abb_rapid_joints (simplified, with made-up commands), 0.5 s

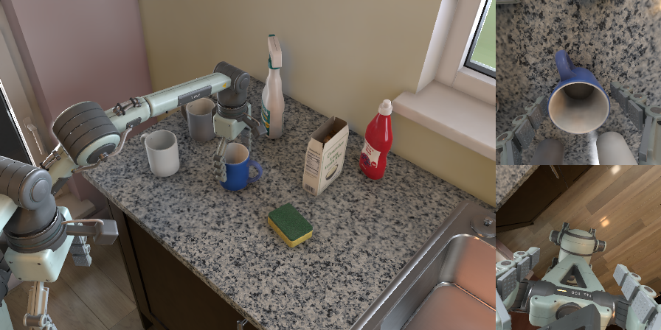R joints 155 14 -100 86 -27 102 -107, 332 28 1142, 0 0 -100, 0 -100 0, 116. L joints 141 7 128 73 27 77 101, 515 533 943, 0 0 -100, -43 -90 0, 101. Torso joints 228. Camera 615 -332 1781, -5 72 -70, 100 7 0
T_ROB_R: MoveAbsJ [155.4,14.4,-100.3,85.8,-27.4,102.1,-107.5], v10, fine, tool0;
T_ROB_R: g_MoveTo 116.0;
T_ROB_L: MoveAbsJ [140.8,6.6,128.3,73.4,27.0,77.2,101.4], v10, fine, tool0;
T_ROB_L: g_MoveTo 101.0;
Set_torso [228.1];

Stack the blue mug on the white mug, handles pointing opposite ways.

T_ROB_L: MoveAbsJ [140.0,6.5,128.7,75.6,28.1,74.4,100.4], v40, fine, tool0;
T_ROB_L: g_MoveTo 61.8;
